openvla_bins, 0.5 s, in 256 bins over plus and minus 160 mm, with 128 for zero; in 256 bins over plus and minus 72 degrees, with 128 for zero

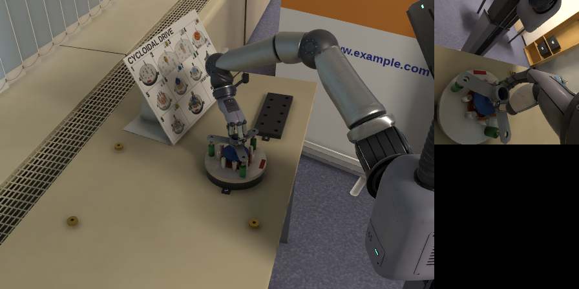R 53 -19 1313, -1 80 60, 41 55 -73, 30, tips 13 18 104, 20 60 105, 5 61 105, -8 36 47. Base. Camera 903, 0 -79 -61

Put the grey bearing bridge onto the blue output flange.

128 132 132 128 128 128 49 128 128 128 128 128 128 128 128 128 128 128 128 128 128 128
